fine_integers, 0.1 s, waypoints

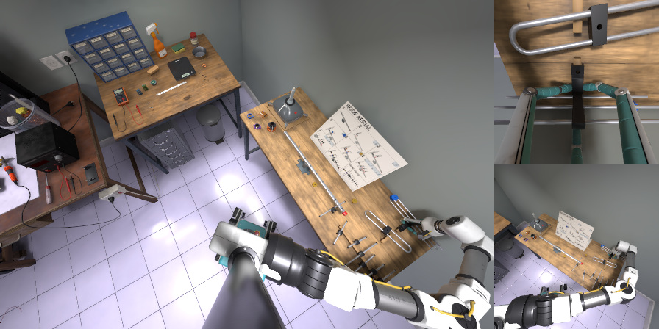R 418 -775 27, 13 -11 -98, 93 36 9, 21, tips 0 -16 199, 16 11 199, -13 8 199. Base. Camera 68 7 1035, 34 14 -93, 36 -93 -1
41811,-77527,2748,16891,24413,-211,2107,0,-1584,19897,1629,1092,19937,-1306,807,19852,0,0,0

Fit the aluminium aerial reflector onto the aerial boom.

42017,-75300,7748,16930,24430,-171,536,0,-580,19593,225,89,19437,-241,135,19496,-3,11,-2
